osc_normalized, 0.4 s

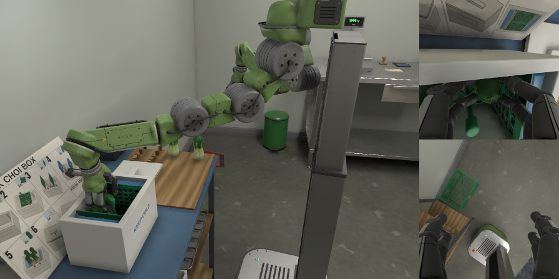R 361 -485 187, 10 -11 -99, -77 -64 -1, 126, tips 18 -74 147, 18 74 147, -18 74 147, -18 -74 147. L 561 481 128, 5 -31 -95, 12 -94 32, 33, tips 19 25 146, 18 -24 146, -18 -26 146, -18 24 146. Base. Camera -26 1198 759, 28 -86 -44, -95 -31 -1

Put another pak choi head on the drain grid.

[0.000, 0.000, 0.000, 0.000, 0.000, 0.000, -1.00, 0.000, 0.000, 0.000, 0.000, 0.000, 0.000, 0.000, 0.000, 0.000, 0.000, 0.000, 0.000, 0.001, -0.001, 0.106, 0.000, 0.000, 0.000, 0.46, 0.000, 0.000, 0.000, 0.000, 0.000, 0.000, 0.000, 0.000, 0.000, 0.000, 0.012, -0.001, 0.000, 0.000, 0.000]
